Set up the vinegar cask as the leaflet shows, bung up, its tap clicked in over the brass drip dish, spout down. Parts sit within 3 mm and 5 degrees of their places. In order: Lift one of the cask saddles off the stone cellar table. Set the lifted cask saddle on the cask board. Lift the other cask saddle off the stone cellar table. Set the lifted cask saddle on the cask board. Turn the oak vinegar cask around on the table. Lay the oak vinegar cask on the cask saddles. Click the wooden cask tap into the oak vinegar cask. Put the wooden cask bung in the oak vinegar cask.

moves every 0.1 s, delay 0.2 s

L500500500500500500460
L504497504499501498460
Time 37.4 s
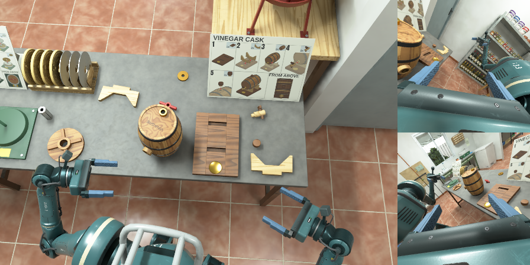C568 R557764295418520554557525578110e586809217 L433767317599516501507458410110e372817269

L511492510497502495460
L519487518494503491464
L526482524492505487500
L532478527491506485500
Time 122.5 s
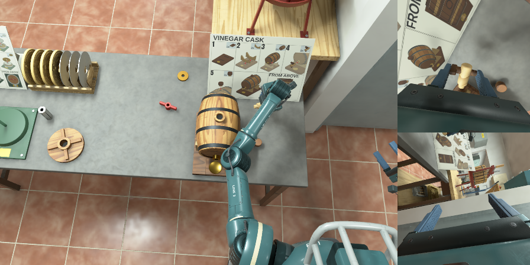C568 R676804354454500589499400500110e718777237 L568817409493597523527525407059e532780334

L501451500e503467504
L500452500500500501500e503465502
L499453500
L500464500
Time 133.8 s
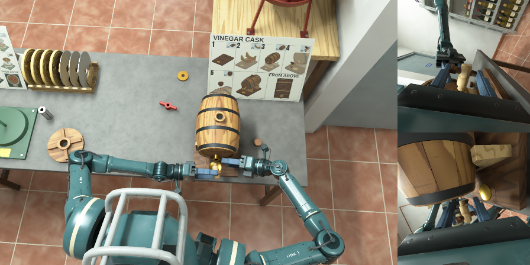C568 R525817343412541524541591498045e598771263 L517820332600499494501600500059e390802338

R500499498 L498502500499512503500
R500499498 L498502500499510503500
L499501500499507501500
R500499499500500501500 L499500500500504501500
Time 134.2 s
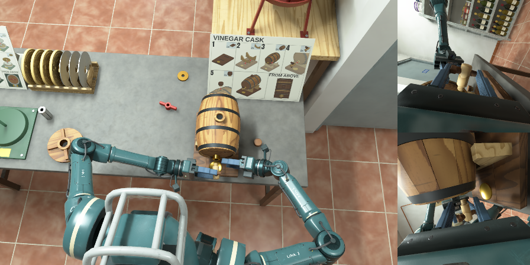C568 R525817342412540524540591497045e598771262 L516820332598501482498600498059e395788347

hold
hold
hold
hold
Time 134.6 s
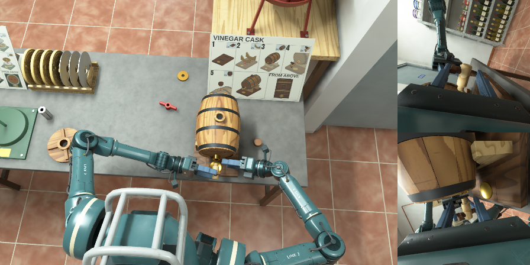C568 R525817342411539524540592497045e598771261 L516820332597503475496600498059e398782350

hold
R493502504 L501500504499501499500
R487505508501500499500 L502499508
R487506508 L502499509499501499500
R489505507 L501499507
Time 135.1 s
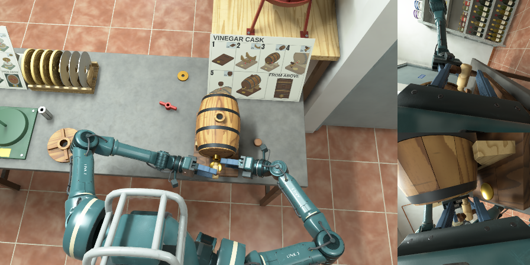C568 R523817343411539524540592498045e598772262 L516820333597502474497600497059e399782350

R490505505500501500500 L500500507
R491504504 L500500506
R492504503 L501500506
R492504503 L501500507
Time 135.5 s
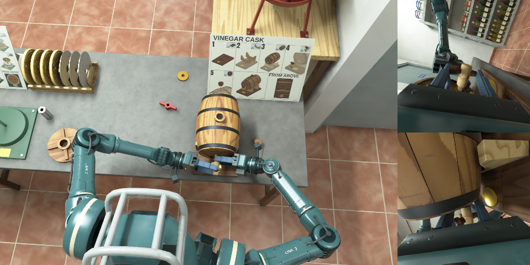C568 R518819346412540525540591498045e596773267 L516820337596501473498600497059e400780351

L501500506
hold
hold
R500500500500500500460
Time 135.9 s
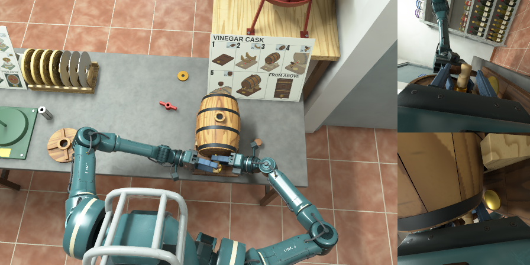C568 R515821347412540525540591498045e595774269 L517820339596501473498600497059e401779352

R500500500500500500460
R500500500500500500460
R500500500500500500464
hold
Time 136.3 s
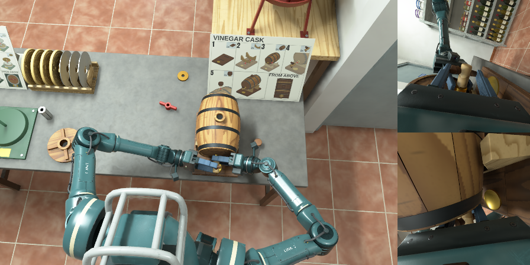C568 R515821347412540525540591498032e596774269 L517820339596501474498600497059e401779352

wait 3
R499499499 L501500503
R499499497 L501500506
R499499495 L501500506
R499499494 L501501507
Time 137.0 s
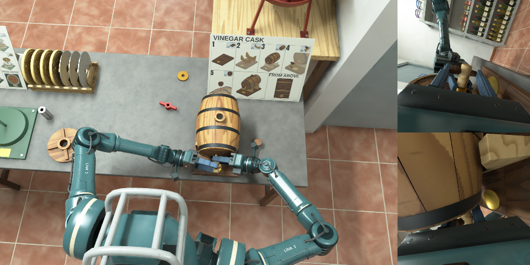C568 R515821347412540525540591498030e596774269 L517820339596501474498600497059e401779352

R498499492 L501501509
R498499491 L500501510
L500501511
L500502511500497501500
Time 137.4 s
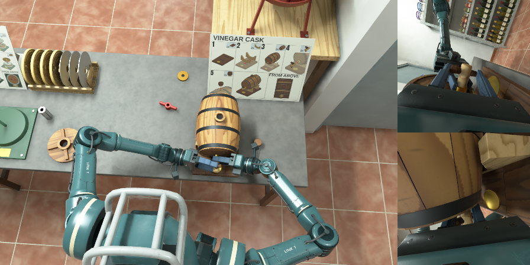C568 R516821347412540527541591498030e596774268 L517820339596500471499600496059e402778352

hold
hold
R497500495 L499502506
R498500498 L499502503
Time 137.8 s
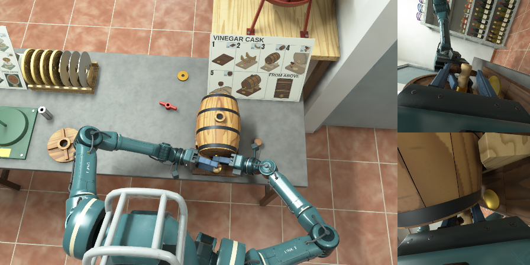C568 R516821347413540528541591498030e596774268 L517820339596500471499600497059e403778352

R498500500 L499501500
R498499502 L499501498
hold
R499499502
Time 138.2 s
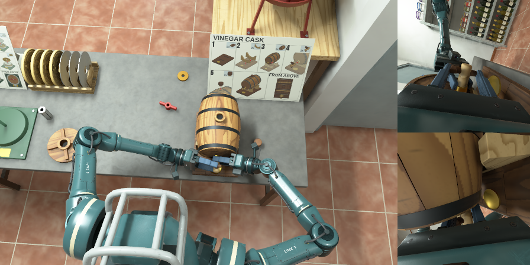C568 R516821347412539526540592498030e596774268 L517820340596501473499600497059e402779352

hold
hold
R499499501 L500501499
R499499500500500500514 L500501500499500501519
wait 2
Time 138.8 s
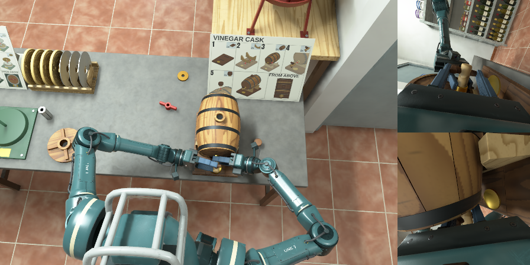C568 R515821347412539525540592497030e596775269 L517820340596501474498600498059e401779352

R500501500 L500500500499500500500
hold
hold
hold
hold
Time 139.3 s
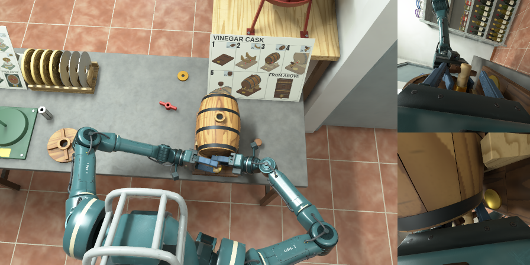C568 R515820347412539525540592497044e596774269 L517820340596501474498600496078e401779352

R510496497 L489500503
R521490493e506489486 L476499506
R529481486 L463496508
R534475479 L454492508
R533470475501500499500 L452484503
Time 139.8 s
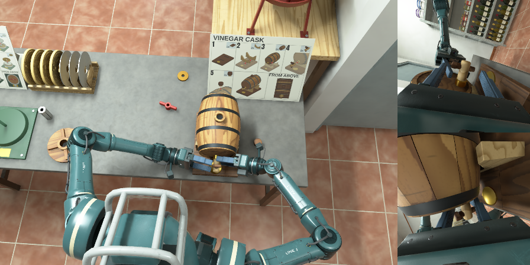C568 R521817344412539525540592497044e597772266 L510819341596501474498600496078e397777351

R529468476502500497514 L456476497
R523474488504500491500 L466478495
R519481503507501486500 L477485497
R515487514509501484500 L488492499
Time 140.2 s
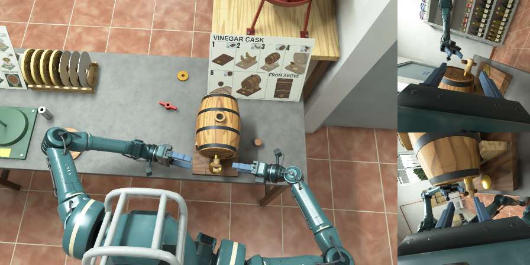C568 R535805335414542527544590499050e601765250 L490812342597501474498600496078e380768347

R514491518509501484500 L494496499
R514494518509500484500
R516497518509500484500 L499499500
R516501518510500484500
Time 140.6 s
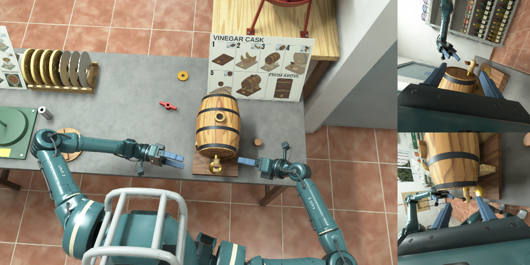C568 R542799340426558534564576510058e601761248 L485809341596501474498600496078e374763344

R517505518510500484500
R517510518510500484500
R518514518510500484500
R518519518510499485500
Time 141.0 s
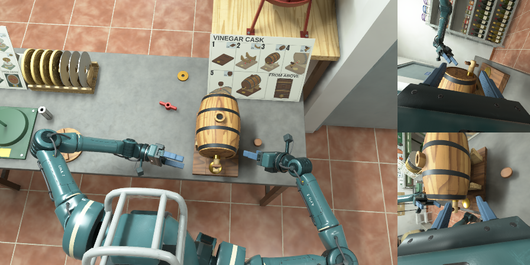C568 R549801348442568544580556520058e601759251 L485808341596501474498600496078e373763344

R518524518510498485500e500500508
R517530517510498484500
R517533518511498484500
R517537517510497485500
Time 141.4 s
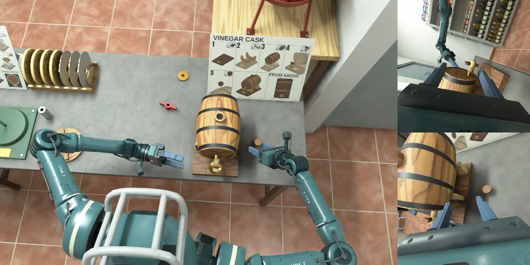C568 R557810356457573554590532529058e600760254 L485808341596501474498600496078e373763344

R516538516510497485500
R512531512508498488500
R507521507505498493500
R504511504503499496500
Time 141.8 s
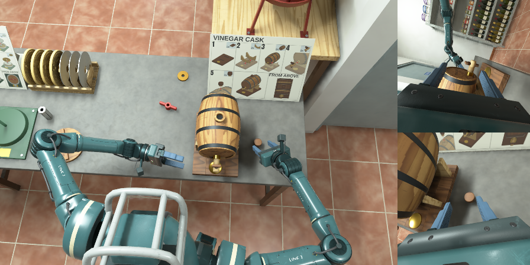C568 R564826364471572563593506536058e600763259 L485808341596501474498600496078e373763344

R502505502
R501502501501500499500
hold
R500501500
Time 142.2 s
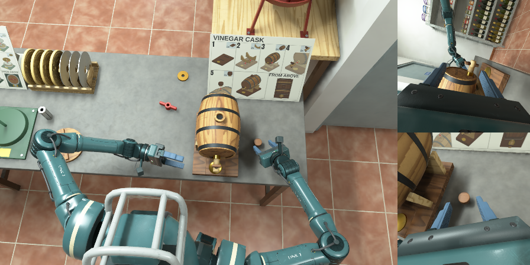C568 R565830365474571566593500537058e599765261 L485808341596501474498600496078e373763344

hold
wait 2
R496512509499500500500
R493524517
R492524518
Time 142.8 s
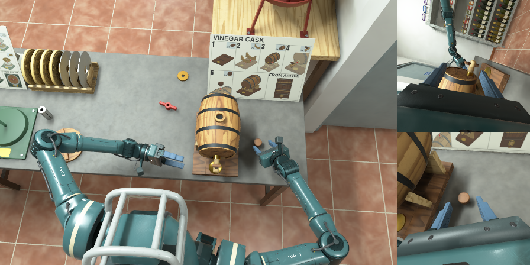C568 R565830366474570566593499537058e599766261 L485808341596501474498600496078e373763344

R495515513
R497507507
hold
hold
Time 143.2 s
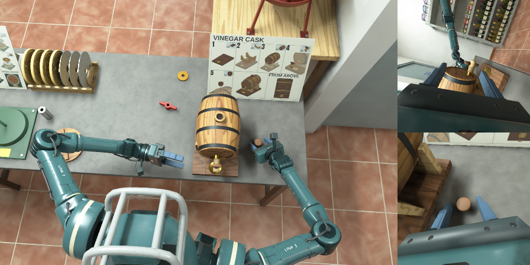C568 R562839372474571565593500537058e596770270 L485808341596501474498600496078e373763344

R500500500500500500460
R500500500500500500460
R500500500500500500460
R500500500500500500460
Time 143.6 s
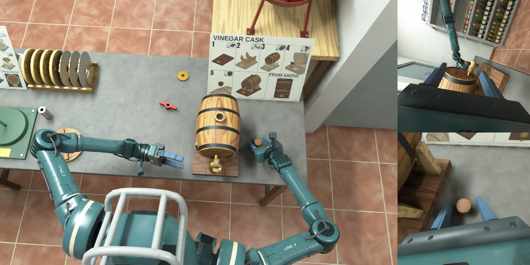C568 R562840373474571565593500537053e596770271 L485808341596501474498600496078e373763344

R500500500500500500466
hold
hold
hold
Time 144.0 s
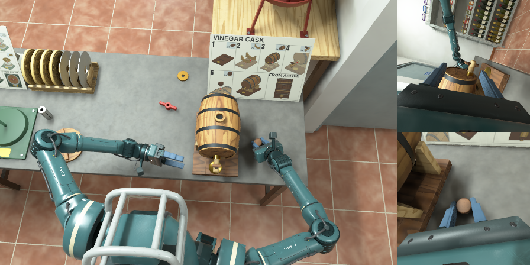C568 R562840373474571565593500537032e596770271 L485808341596501474498600496078e373763344

R500489500
R500475500e503486497
R499461502
R495453504500498501500
R487451508500496501500
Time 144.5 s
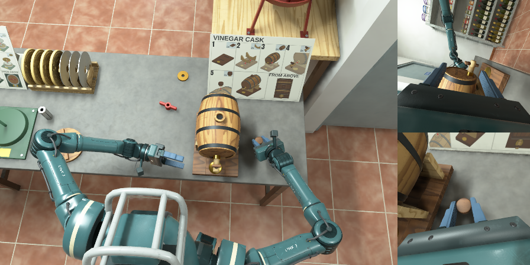C568 R562832373474571565593500537032e596768270 L485808341596501474498600496078e373763344

R480454512500494501500
R475455513500492501500
R473456510500490501500
R472455505500490501500
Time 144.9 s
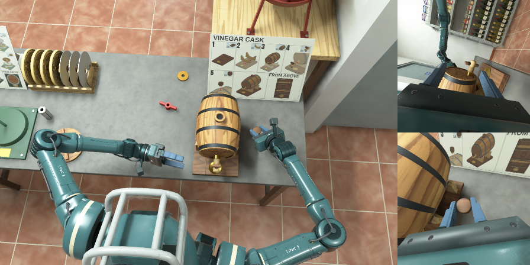C568 R556811377468570564590501544032e597761271 L485808341596501474498600496078e373763344

R471455500500490501500e495482510
R471455496500489500500e495482509
R472456491500488499500
R472457486500489499500
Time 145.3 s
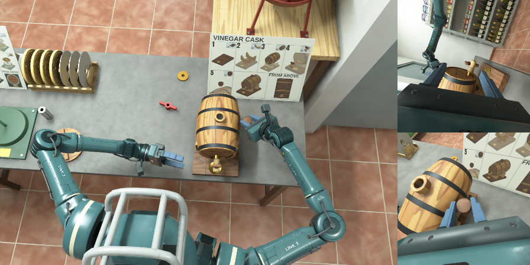C568 R543792378458570558582502557032e594755276 L485808341596501474498600496078e373763344

R473461485500490500500
R471477492500491500500
R471494503500493500500
R479505508
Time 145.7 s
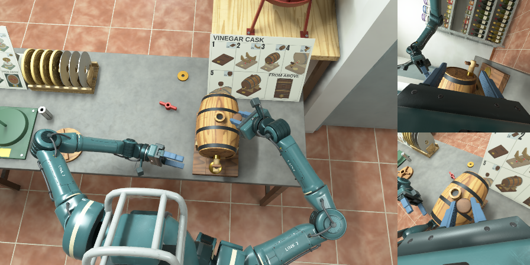C568 R531774373451571551572500570032e593748278 L485808341596501474498600496078e373763344

R488508508
R495507505
R497504503
hold
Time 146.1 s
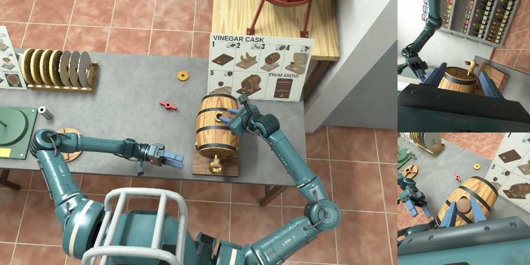C568 R523776375448571548569501573032e589748284 L485808341596501474498600496078e373763344

hold
hold
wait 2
R493502506
R487504510501500499500
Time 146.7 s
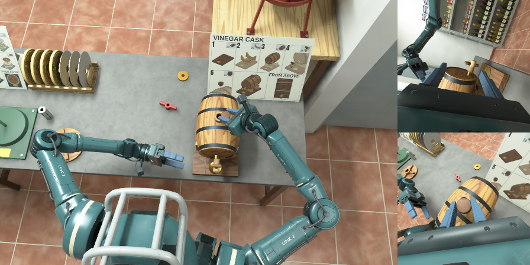C568 R522776376448571548569501573032e589748285 L485808341596501474498600496078e373763344

R488507508
R493508504
R498509502e499500501
R500509500
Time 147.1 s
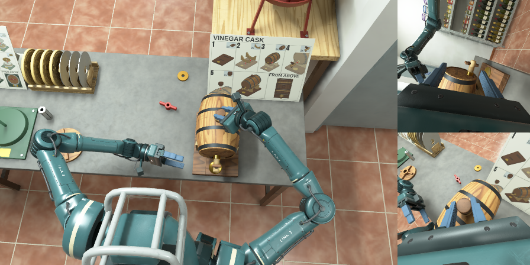C568 R518779379449571549569499573032e587748289 L485808341596501474498600496078e373763344

R500509500
R500510500
hold
hold
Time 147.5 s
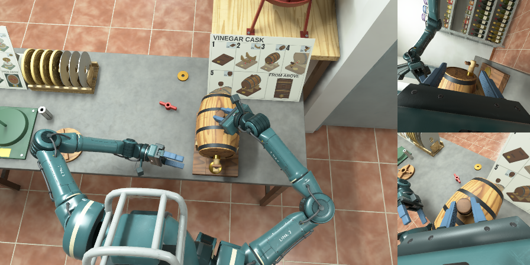C568 R518783379449571549569499573032e586749289 L485808341596501474498600496078e373763344

R500503500
hold
R500503500500500500524
hold
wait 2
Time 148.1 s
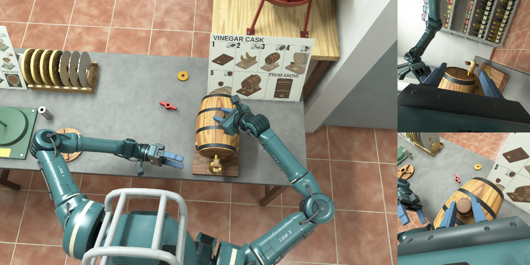C568 R518783379449570550569499573038e587749289 L485808341596501474498600496078e373763344

hold
hold
R501498499
R506491495
R512483489
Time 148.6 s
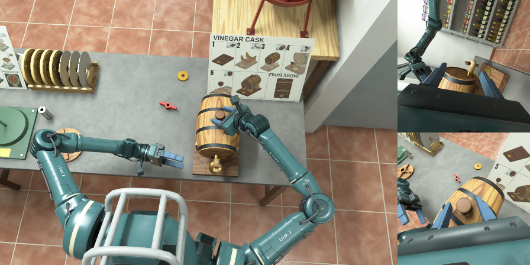C568 R518784379449571549569499573056e587750289 L485808341596501474498600496078e373763344

R519472482
R523464478
R525460476
R523462477
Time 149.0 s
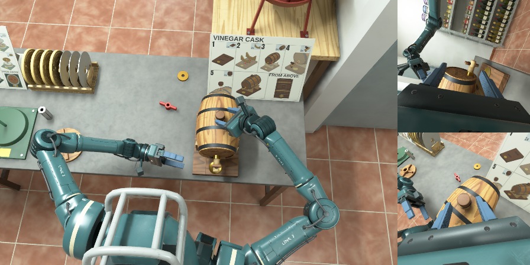C568 R523776375449571549569499573056e590748284 L485808341596501474498600496078e373763344

R518470483
R512481489
R506489494
R503494497
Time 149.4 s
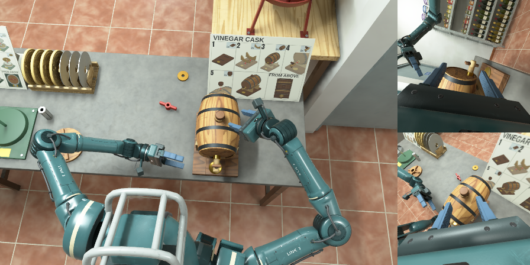C568 R532761365449570549569499573056e594744274 L485808341596501474498600496078e373763344

hold
R501499500
hold
R500500500
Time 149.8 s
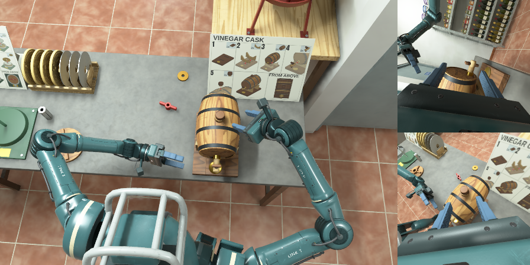C568 R534757363449571549569499573056e594743273 L485808341596501474498600496078e373763344

hold
hold
hold
hold
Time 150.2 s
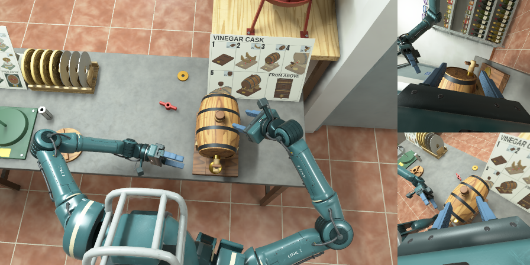C568 R534757363449571549569499573056e594743272 L485808341596501474498600496078e373763344

hold
hold
hold
hold
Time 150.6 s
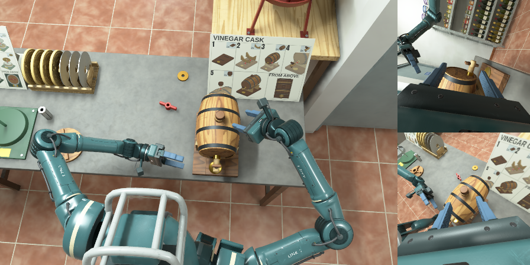C568 R534757363449571549569499573056e594743272 L485808341596501474498600496078e373763344

done
